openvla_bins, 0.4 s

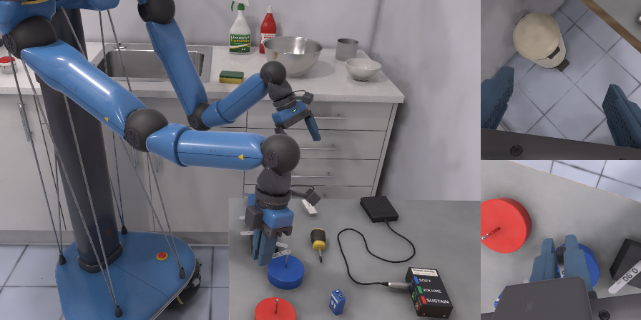R 44 195 852, -13 92 37, -48 -38 79, 12. L 185 -45 1230, 42 88 22, -78 47 -41, 94. Camera 1545, 4 -85 -52

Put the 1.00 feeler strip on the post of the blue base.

128 131 129 128 128 128 0 128 128 128 128 128 128 255
